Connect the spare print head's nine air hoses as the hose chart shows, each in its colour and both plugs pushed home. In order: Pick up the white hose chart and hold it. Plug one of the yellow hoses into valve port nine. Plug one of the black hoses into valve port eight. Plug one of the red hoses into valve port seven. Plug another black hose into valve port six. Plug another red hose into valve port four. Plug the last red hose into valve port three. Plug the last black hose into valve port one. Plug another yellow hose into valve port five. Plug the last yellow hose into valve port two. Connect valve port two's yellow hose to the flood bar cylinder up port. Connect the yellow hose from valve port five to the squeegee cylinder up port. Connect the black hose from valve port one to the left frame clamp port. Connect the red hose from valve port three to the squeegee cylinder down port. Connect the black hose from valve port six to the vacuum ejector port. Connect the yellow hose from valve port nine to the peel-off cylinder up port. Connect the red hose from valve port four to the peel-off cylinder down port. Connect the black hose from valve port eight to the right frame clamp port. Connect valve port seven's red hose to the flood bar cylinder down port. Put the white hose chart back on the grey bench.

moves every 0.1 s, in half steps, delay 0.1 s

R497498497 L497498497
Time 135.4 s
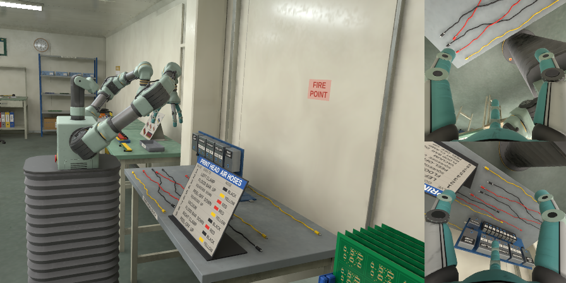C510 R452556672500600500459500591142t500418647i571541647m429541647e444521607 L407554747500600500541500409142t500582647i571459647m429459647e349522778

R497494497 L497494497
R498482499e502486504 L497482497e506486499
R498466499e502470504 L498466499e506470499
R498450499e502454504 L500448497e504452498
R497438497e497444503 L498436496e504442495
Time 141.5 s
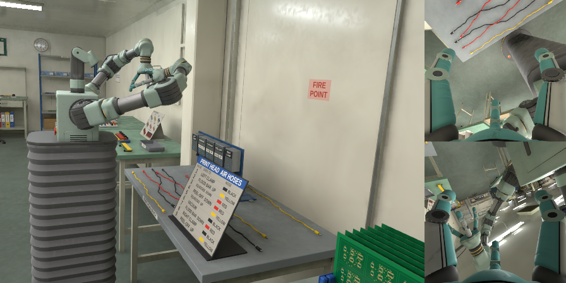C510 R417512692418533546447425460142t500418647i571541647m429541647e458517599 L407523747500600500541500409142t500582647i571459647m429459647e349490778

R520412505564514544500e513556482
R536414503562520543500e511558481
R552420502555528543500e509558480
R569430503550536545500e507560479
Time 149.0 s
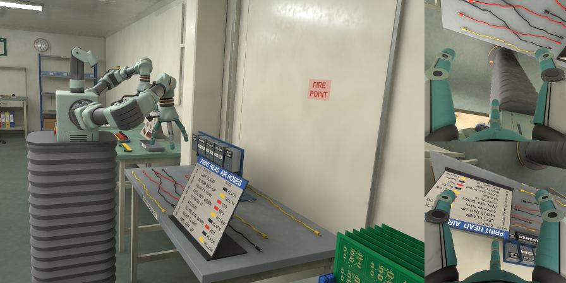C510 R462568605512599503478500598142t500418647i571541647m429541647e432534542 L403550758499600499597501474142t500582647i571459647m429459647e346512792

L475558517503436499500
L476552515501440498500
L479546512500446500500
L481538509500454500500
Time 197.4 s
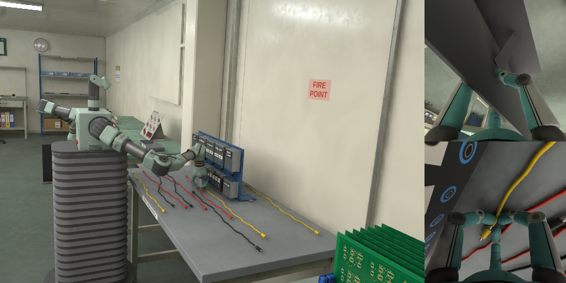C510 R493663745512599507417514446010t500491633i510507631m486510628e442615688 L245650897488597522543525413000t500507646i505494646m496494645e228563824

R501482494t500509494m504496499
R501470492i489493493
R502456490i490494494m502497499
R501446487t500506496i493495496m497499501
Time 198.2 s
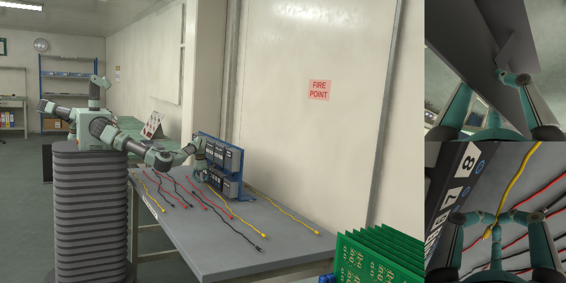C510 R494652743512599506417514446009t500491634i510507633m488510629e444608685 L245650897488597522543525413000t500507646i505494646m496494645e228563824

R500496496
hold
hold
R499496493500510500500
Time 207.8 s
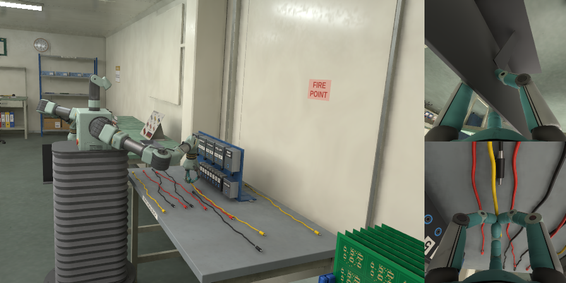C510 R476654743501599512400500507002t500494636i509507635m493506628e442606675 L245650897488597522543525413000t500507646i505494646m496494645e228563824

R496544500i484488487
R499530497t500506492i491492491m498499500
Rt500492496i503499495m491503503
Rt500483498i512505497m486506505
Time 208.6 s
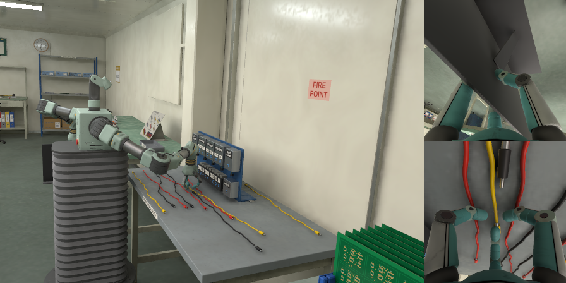C510 R476660744500599512400500504033t500474633i522513632m480512632e441610676 L245650897488597522543525413000t500507646i505494646m496494645e228563824

Rm497502501
Rm497501502
R499496497
R499480497m498501502
R499462497
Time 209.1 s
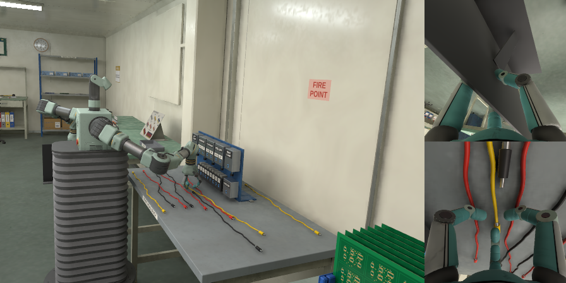C510 R476660744500599512400500504034t500475633i521512633m478513632e441609676 L245650897488597522543525413000t500507646i505494646m496494645e228563824

R501442498501494498500m501500500
R500432496500484500500
R500428496500474500500
R499428497500464500500
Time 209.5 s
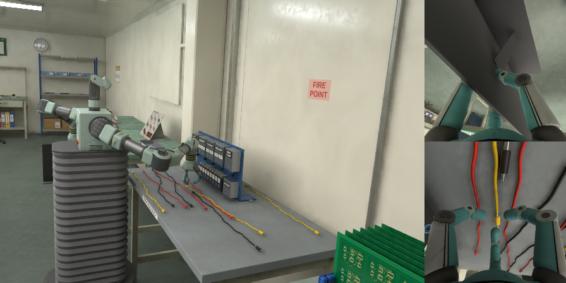C510 R476652744500599512400500501035t500475633i521512633m477513633e443605676 L245650897488597522542525413000t500507646i505494646m496494645e228563824

R498432499500460500500
R498436499502458501500
R498442499502458501500
R499446497500460500500
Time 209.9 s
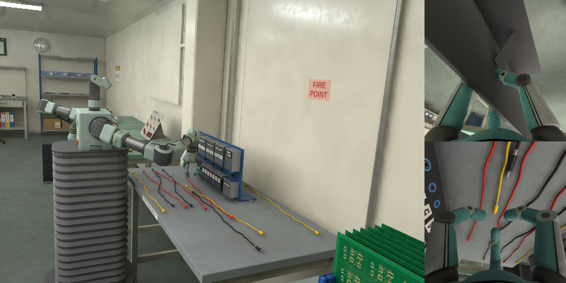C510 R475640744497599512403500476034t500475633i521512633m478513633e446597677 L245650897488597522543525413000t500507646i505494646m496494645e228563824

R499454497500466500500
R499464497500474500500
R499478497
hold
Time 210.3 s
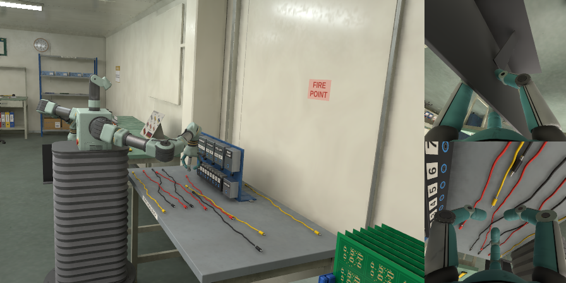C510 R475633744495599511409500458034t500475633i521512633m478513633e447593678 L245650897488597522543525413000t500507646i505494646m496494645e228563824

hold
hold
R498518495498496499500i499500500
R496540494495494498500t500503499i496498498m504497498e496532509
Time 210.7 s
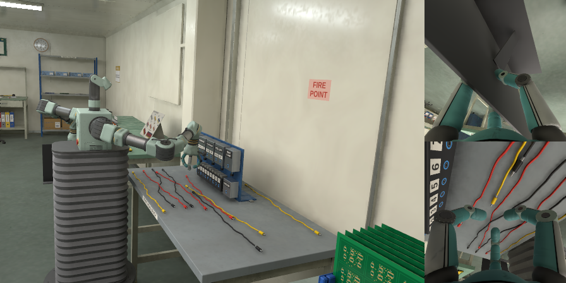C510 R475632744495599511410500456034t500475633i521512633m478513633e447592678 L245650897488597522543525413000t500507646i505494646m496494645e228563824

R493570492491490496500t500502500i499499500m502498500
R493592492489488495500t500503499i496498498m504497498
R493606492489488495500t500499500i500500501m500501500
R492608494492490494500t500499500m500501500
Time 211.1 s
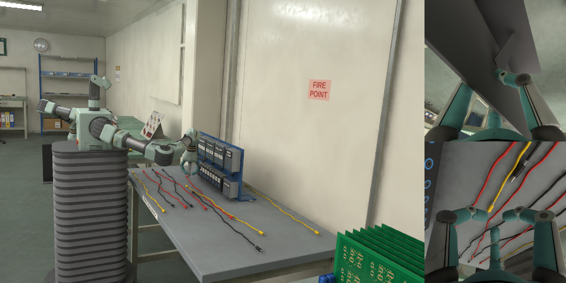C510 R474647743496600504413499450028t500478632i518511632m481511632e445602680 L245650897488597522543525413000t500507646i505494646m496494645e228563824

R494594493495492496500t500499501i502501501
R497574497499496497500
R500554496
R499538497
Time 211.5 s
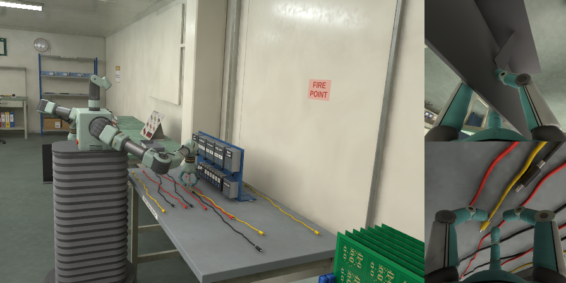C510 R474660743498600502415499447030t500476633i520512633m481512632e442610680 L245650897488597522543525413000t500507646i505494646m496494645e228563824

R499522497
R499510497
Rt500505500i496498500m504497500
hold
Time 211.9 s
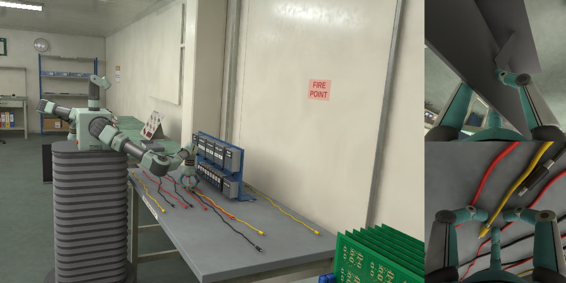C510 R474663743499600502415500447030t500477632i520512632m481512632e441613681 L245650897488597522543525413000t500507646i505494646m496494645e228563824

Rt500505500i497498501 L502490496
Rt500504500i497498501m504497500
Ri497498501
Rt500503500i497498501m504497500
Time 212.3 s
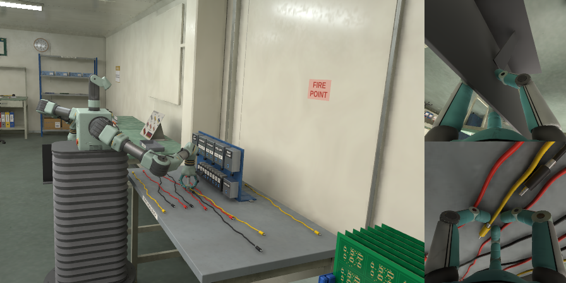C510 R474663743499600503415500447020t500482632i515509632m484510633e441613681 L245650897488597522543525413000t500507646i505494646m496494645e228563824

Rt500504500i496498501m504497500
Rt500504500i496498501m500499500
Rt500504500i496498500m499500500
Rt500504500i496497500
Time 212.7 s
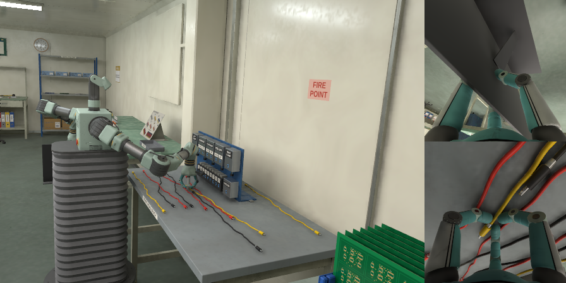C510 R474663743499600503415500447013t500486633i511507632m485509633e441613681 L245650897488597522543525413000t500507646i505494646m496494645e228563824

Rt500504500i496497500
Rt500499500
Rt500501499i498498499m502498499
Rt500504497i494496496m506496497
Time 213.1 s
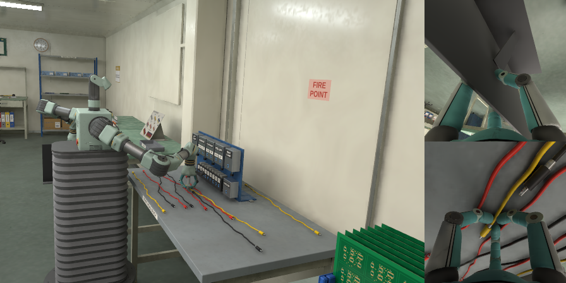C510 R474663743499600503415500447012t500487633i509506633m485509632e441613681 L245650897488597522543525413000t500507646i505494646m496494645e228563824

Rt500508495i491494493m510494494
Rt500509495i490494492m510494494
hold
hold
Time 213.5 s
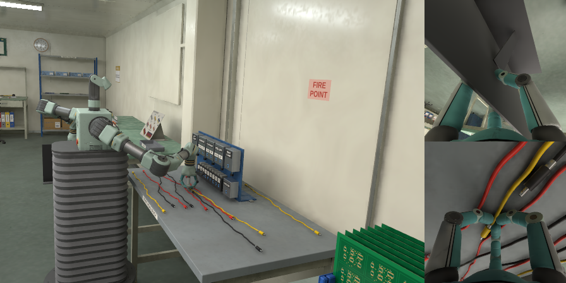C510 R474663743499600503415500447005t500488632i508505631m492506628e441613681 L245650897488597522543525413000t500507646i505494646m496494645e228563824

R498502495
R498494495i490493493m502497499
R498484495
R498474495t500509495
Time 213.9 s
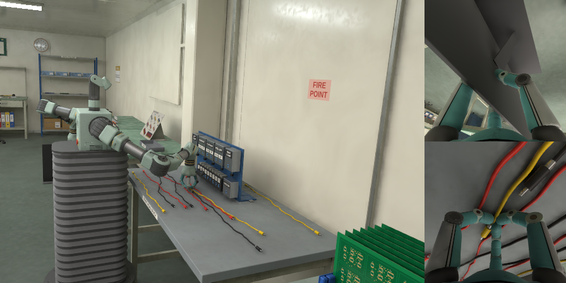C510 R474663743499600502415500447004t500488632i508505632m494506628e441613681 L245650897488597522542525413000t500507646i505494646m496494645e228563824

R501462494t500507497i492495495m499498500
R501454492t500505498i495496497m497499502
R503446488i494496497e511470496
R507440485
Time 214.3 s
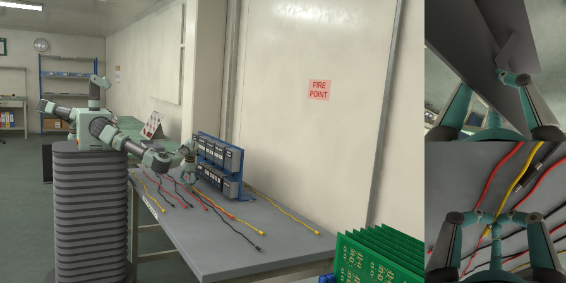C510 R474657742499600502415500447004t500489633i508506633m494506629e442610680 L245650897488597522543525413000t500507646i505494646m496494645e228563824

R506448487t500505497i494495496m498498501
R505466489
hold
R500496496
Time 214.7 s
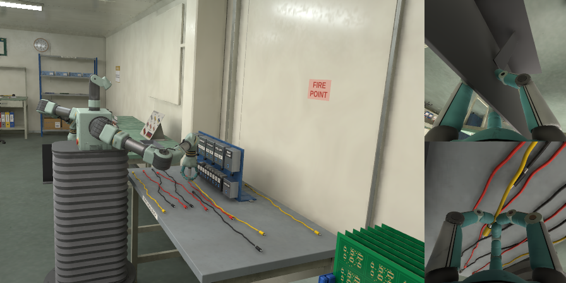C510 R475649741499600502415500447004t500488634i508506633m493506629e444604679 L245650897488597522543525413000t500507646i505494646m496494645e228563824

hold
hold
hold
hold
hold
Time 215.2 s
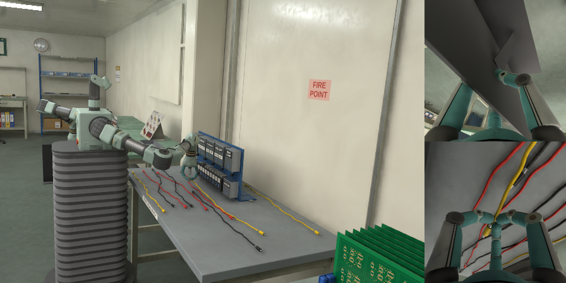C510 R475649741498600502415500447004t500488634i508506633m493506629e444604679 L245650897488597522543525413000t500507646i505494646m496494645e228563824

R501498492500508500500
R505496489502518501500
R508494482502530501500
R509492480502538501500
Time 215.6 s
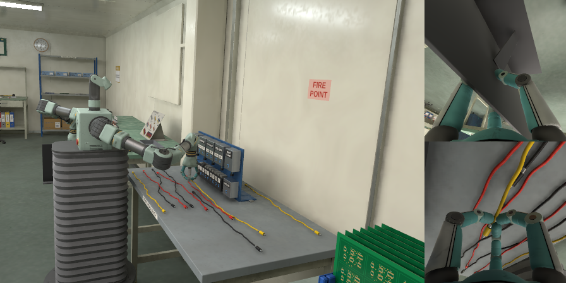C510 R475649740498600502413500451004t500488634i508506633m493506629e444604678 L245650897488597522543525413000t500507646i505494646m496494645e228563824

R510492478502542501500
R511492476502544501500
R511492476503544499500
R511492476503544499500
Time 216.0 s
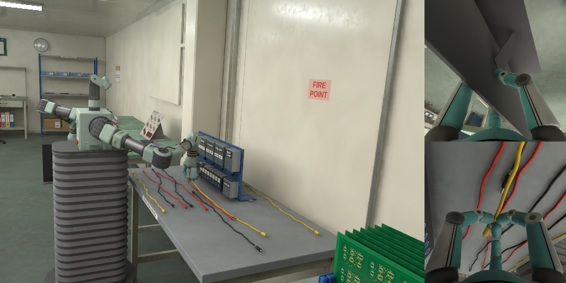C510 R477648737499600504403499476004t500488634i508506633m493506629e443601674 L245650897488597522543525413000t500507646i505494646m496494645e228563824

R511492476503544499500
R511492476502544501500
R511492476502544501500
R511492476503544499500
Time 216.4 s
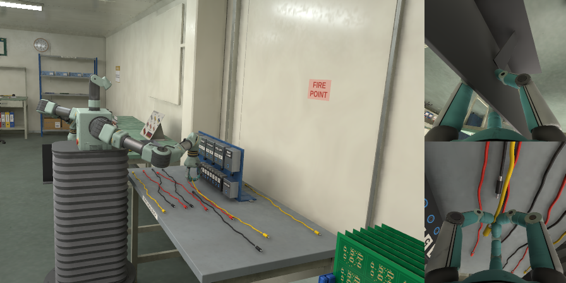C510 R479647734500600505400500499004t500488634i508506633m493506629e443600672 L245650897488597522543525413000t500507646i505494646m496494645e228563824

R511492476503544499500
R511492476503544499500
R509492475503544499500
R509494475503544499500
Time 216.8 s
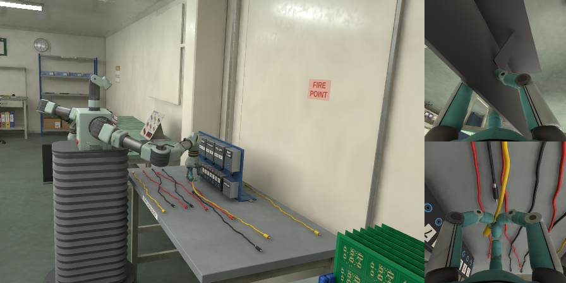C510 R481646730502600506403500525004t500488634i508506633m493506629e442598668 L245650897488597522543525413000t500507646i505494646m496494645e228563824

R510494478503544499500
R511492476503544499500m499498500
R512492477503544499500
R512494477503544499500e496498489
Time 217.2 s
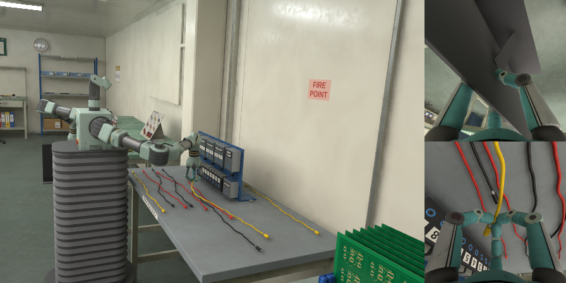C510 R483645726504600507415500552004t500488634i508506633m493506629e441595665 L245650897488597522543525413000t500507646i505494646m496494645e228563824

R512494477503544499500
R512496477501544498500
R514496480501544498500
R515496481501544498500
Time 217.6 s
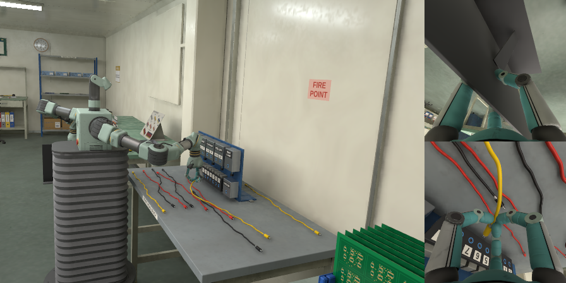C510 R485644723506600506429500571004t500488634i508506633m493506629e440595663 L245650897488597522542525413000t500507646i505494646m496494645e228563824

R517498481503544499500
R522502481501544498500
R525506483501544498500
R531510490501540498500
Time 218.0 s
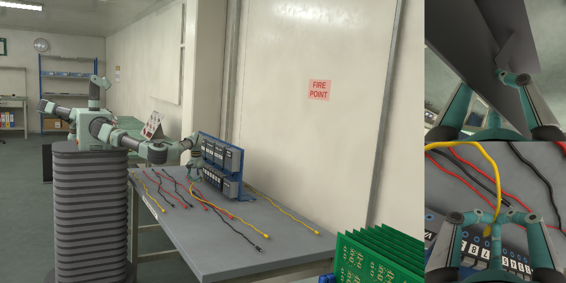C510 R488644721509599505450500587004t500488633i508505633m493506629e440594662 L245650897488597522543525413000t500507646i505494646m496494645e228563824

R539520500501530498500
R548530511501520498500
R549536513
R544534515t500506496i493495495
